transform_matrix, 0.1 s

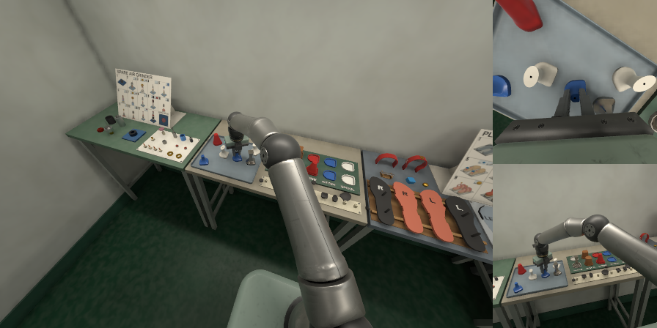R 617 441 45, 12 9 -99, 58 -82 0, 17. Base. Camera 7 176 706, 63 22 -75, 33 -94 0
matrix: 0.808 0.577 0.116 0.617 0.571 -0.817 0.087 0.441 0.146 -0.004 -0.989 0.045; gripper: 0.017
base: 0.000 0.000 0.000

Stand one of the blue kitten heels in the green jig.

matrix: 0.808 0.577 0.116 0.617 0.571 -0.817 0.087 0.441 0.145 -0.004 -0.989 0.050; gripper: 0.000
